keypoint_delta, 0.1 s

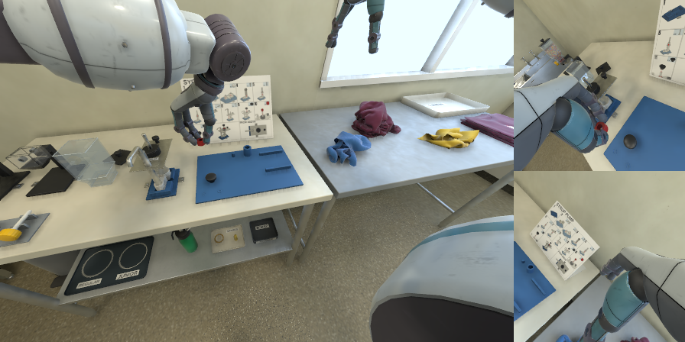R 279 68 631, 0 100 0, -54 0 84, 119, tips 21 -14 152, 30 130 154, 6 130 155. L -170 275 444, 1 100 -1, 98 -1 -22, 13, tips 22 -41 153, 33 -75 154, 9 -74 155. Base. Camera 479, 0 68 73, 100 0 0

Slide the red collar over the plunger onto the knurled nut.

R500500500500500500500500500t500500500 L453478509487500503513500497t500490497i499504499m500506498 B500500500
